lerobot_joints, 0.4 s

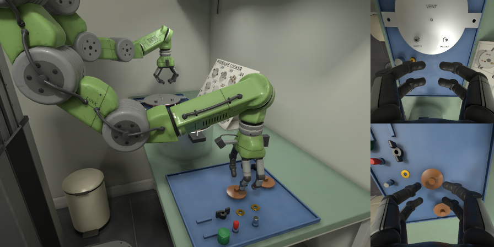R joints 6 12 22 73 129 136 42, 541 -241 59, 0 1 -100, 15 99 1, 42, tips 18 -29 147, 18 29 146, -18 29 146, -18 -29 146. L joints 38 22 48 36 131 133 -88, 503 531 154, 0 0 -100, 100 -1 0, 24, tips 18 20 131, 18 -20 131, -18 -20 131, -18 20 131. Torso joints 777. Base. Camera 225 -689 465, 28 87 -41, 95 -31 -1
{"right_j1.pos": 5.7, "right_j2.pos": 12.1, "right_j3.pos": 21.7, "right_j4.pos": 72.9, "right_j5.pos": 129.4, "right_j6.pos": 135.9, "right_j7.pos": 42.1, "right_grip.pos": 33, "right_thumb_x.pos": 18.0, "right_thumb_y.pos": -29.0, "right_thumb_z.pos": 146.6, "right_index_x.pos": 18.4, "right_index_y.pos": 28.8, "right_index_z.pos": 146.5, "right_middle_x.pos": -18.4, "right_middle_y.pos": 28.5, "right_middle_z.pos": 146.4, "right_ring_x.pos": -18.4, "right_ring_y.pos": -28.8, "right_ring_z.pos": 146.3, "left_j1.pos": 38.3, "left_j2.pos": 21.9, "left_j3.pos": 47.6, "left_j4.pos": 35.5, "left_j5.pos": 131.0, "left_j6.pos": 133.1, "left_j7.pos": -87.9, "left_grip.pos": 19, "left_thumb_x.pos": 18.4, "left_thumb_y.pos": 19.9, "left_thumb_z.pos": 130.7, "left_index_x.pos": 18.4, "left_index_y.pos": -20.0, "left_index_z.pos": 130.7, "left_middle_x.pos": -18.4, "left_middle_y.pos": -20.0, "left_middle_z.pos": 130.8, "left_ring_x.pos": -18.4, "left_ring_y.pos": 19.9, "left_ring_z.pos": 130.5, "t1.pos": 777.1, "forward.pos": 0.0, "left.pos": 0.0, "turn_left.pos": 0.0}

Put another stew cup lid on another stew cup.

{"right_j1.pos": 5.4, "right_j2.pos": 12.1, "right_j3.pos": 20.2, "right_j4.pos": 73.2, "right_j5.pos": 131.0, "right_j6.pos": 133.1, "right_j7.pos": 44.2, "right_grip.pos": 25, "right_thumb_x.pos": 18.0, "right_thumb_y.pos": -24.0, "right_thumb_z.pos": 146.6, "right_index_x.pos": 18.4, "right_index_y.pos": 23.8, "right_index_z.pos": 146.5, "right_middle_x.pos": -18.4, "right_middle_y.pos": 23.5, "right_middle_z.pos": 146.4, "right_ring_x.pos": -18.4, "right_ring_y.pos": -24.8, "right_ring_z.pos": 146.3, "left_j1.pos": 38.3, "left_j2.pos": 21.9, "left_j3.pos": 47.6, "left_j4.pos": 35.5, "left_j5.pos": 131.0, "left_j6.pos": 133.1, "left_j7.pos": -87.9, "left_grip.pos": 19, "left_thumb_x.pos": 18.4, "left_thumb_y.pos": 20.0, "left_thumb_z.pos": 130.7, "left_index_x.pos": 18.4, "left_index_y.pos": -20.8, "left_index_z.pos": 130.7, "left_middle_x.pos": -18.4, "left_middle_y.pos": -20.8, "left_middle_z.pos": 130.7, "left_ring_x.pos": -18.4, "left_ring_y.pos": 20.0, "left_ring_z.pos": 130.5, "t1.pos": 777.1, "forward.pos": -0.2, "left.pos": 0.2, "turn_left.pos": 0.0}
